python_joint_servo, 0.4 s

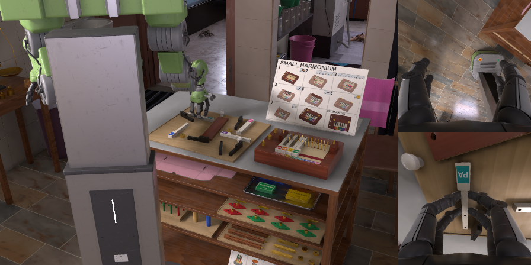R joints 11 29 18 39 153 93 -2, 635 -299 806, 13 -2 -99, -80 58 -12, 10, tips 18 -13 147, 18 14 147, -18 13 147, -18 -13 147. L joints 26 -36 94 59 69 -158 133, 399 349 1011, 0 0 -100, 0 -100 0, 126, tips 18 74 147, 18 -74 147, -18 -74 147, -18 74 147. Torso joints 768. Base. Camera -1350 -281 1715, 89 0 -45, -2 -100 -4
right.servo_j([0.183, 0.500, 0.306, 0.686, 2.662, 1.617, -0.040])
right.gripper.move(0.010)
right.move_thumb(0.018, -0.013, 0.147)
right.move_index(0.018, 0.014, 0.147)
right.move_middle(-0.018, 0.013, 0.147)
right.move_ring(-0.018, -0.013, 0.147)
left.servo_j([0.447, -0.635, 1.637, 1.031, 1.201, -2.760, 2.325])
left.gripper.move(0.126)
left.move_thumb(0.018, 0.074, 0.147)
left.move_index(0.018, -0.074, 0.147)
left.move_middle(-0.018, -0.074, 0.147)
left.move_ring(-0.018, 0.074, 0.147)
torso.move(0.768)
base.move(0.000, 0.000, 0.000)

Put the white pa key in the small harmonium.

right.servo_j([0.183, 0.668, 0.276, 0.529, 2.593, 1.770, -0.105])
right.gripper.move(0.047)
right.move_thumb(0.018, -0.031, 0.146)
right.move_index(0.018, 0.032, 0.146)
right.move_middle(-0.018, 0.031, 0.146)
right.move_ring(-0.018, -0.031, 0.146)
